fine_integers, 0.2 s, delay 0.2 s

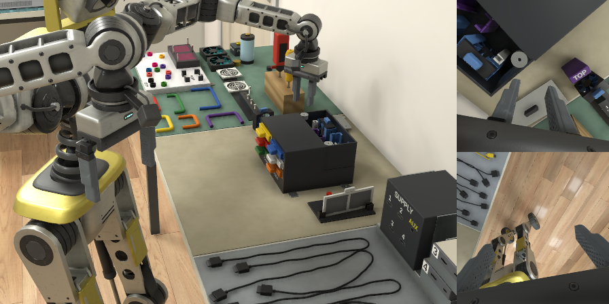R 290 -349 413, 0 0 -100, -29 -96 0, 110. L 392 539 154, 0 0 -100, -94 35 0, 35. Base. Camera 691 -1079 931, -26 82 -50, 95 31 1
28982,-34948,41292,-31044,4573,10,11000,39241,53950,15351,17863,-25820,-35,3544,0,0,0

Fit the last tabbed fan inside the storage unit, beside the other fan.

28956,-34947,41304,-31045,4573,-1,11000,31584,58089,14199,25065,-18947,-3,3544,-17,-2,0
